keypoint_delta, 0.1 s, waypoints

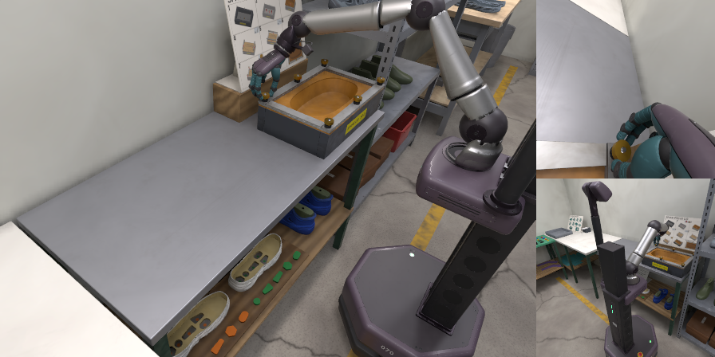R 26 554 1093, 0 100 0, -90 0 -44, 25, tips 15 25 125, 24 64 126, 7 65 126, -10 40 66, -21 39 59. Base. Camera 1509, 4 64 77, 100 -7 0

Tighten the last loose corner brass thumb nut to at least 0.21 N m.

R500500500484500490517501510t505537485i498484494m499483492r500500497l501500497 B500500500
